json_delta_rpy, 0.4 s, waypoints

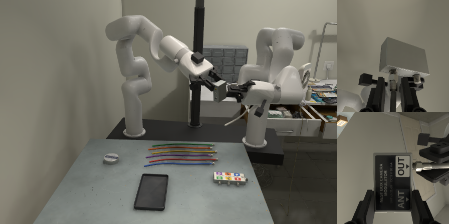R 430 101 371, 52 75 -41, -74 63 21, 44. L 397 175 328, 33 -94 11, 48 27 84, 20. Camera 1442 110 665, -91 -16 -38, -17 98 0

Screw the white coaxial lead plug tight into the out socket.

{"right": {"position": {"x": 0.0, "y": -0.1, "z": 0.3}, "rotation": {"roll": 0.1, "pitch": 0.0, "yaw": 0.0}, "grip": 0.39}, "left": {"position": {"x": 2.0, "y": -1.7, "z": 12.1}, "rotation": {"roll": 31.5, "pitch": -21.4, "yaw": -14.6}, "grip": 0.00}}
